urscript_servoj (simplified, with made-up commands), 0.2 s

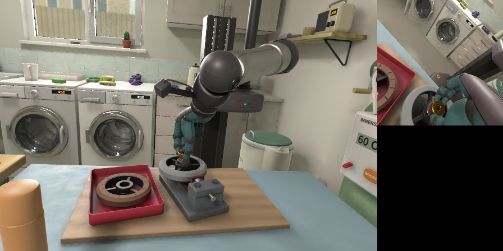R joints -10 82 -77 58 -135 -102 -59, 538 -227 101, 1 -1 -100, -98 -19 -1, 22, tips 15 28 123, 23 65 125, 5 65 125, -10 43 56, -22 42 51. Torso joints 633. Camera 1079 -318 330, -95 17 -28, 16 99 7
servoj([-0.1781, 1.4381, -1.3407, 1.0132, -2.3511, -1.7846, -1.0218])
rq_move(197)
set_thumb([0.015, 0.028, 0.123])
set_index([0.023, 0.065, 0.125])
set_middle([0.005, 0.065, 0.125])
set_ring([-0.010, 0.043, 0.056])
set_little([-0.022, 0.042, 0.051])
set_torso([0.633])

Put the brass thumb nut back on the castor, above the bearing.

servoj([0.0329, 1.4037, -1.1985, 0.8390, -2.1867, -2.0075, -0.4035])
rq_move(237)
set_thumb([0.018, 0.041, 0.120])
set_index([0.022, 0.058, 0.123])
set_middle([0.006, 0.058, 0.123])
set_ring([-0.011, 0.042, 0.056])
